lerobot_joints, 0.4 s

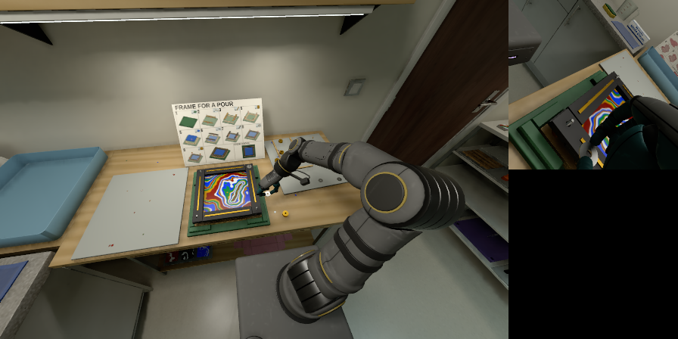R joints 76 20 73 121 20 62 -112, 360 45 106, 0 -1 -100, -13 99 -1, 8, tips 15 24 91, 15 52 92, 5 37 55. Torso joints 583. Base. Head -9 49. Camera 16 147 652, 65 -10 -75, -15 -99 0
{"j1.pos": 76.3, "j2.pos": 19.5, "j3.pos": 72.5, "j4.pos": 121.1, "j5.pos": 19.6, "j6.pos": 61.9, "j7.pos": -111.6, "grip.pos": 10, "thumb_x.pos": 14.9, "thumb_y.pos": 24.0, "thumb_z.pos": 90.7, "index_x.pos": 14.8, "index_y.pos": 52.5, "index_z.pos": 91.6, "middle_x.pos": 5.1, "middle_y.pos": 36.8, "middle_z.pos": 55.1, "t1.pos": 582.7, "forward.pos": 0.0, "left.pos": 0.0, "turn_left.pos": 0.0, "pan.pos": -8.6, "tilt.pos": 48.7}

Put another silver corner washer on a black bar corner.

{"j1.pos": 69.9, "j2.pos": 21.1, "j3.pos": 73.9, "j4.pos": 125.2, "j5.pos": 19.3, "j6.pos": 57.7, "j7.pos": -111.7, "grip.pos": 0, "thumb_x.pos": 15.3, "thumb_y.pos": 27.9, "thumb_z.pos": 89.5, "index_x.pos": 15.8, "index_y.pos": 48.7, "index_z.pos": 90.2, "middle_x.pos": 5.1, "middle_y.pos": 36.7, "middle_z.pos": 55.8, "t1.pos": 582.7, "forward.pos": -0.1, "left.pos": 0.1, "turn_left.pos": 0.0, "pan.pos": -8.5, "tilt.pos": 48.6}
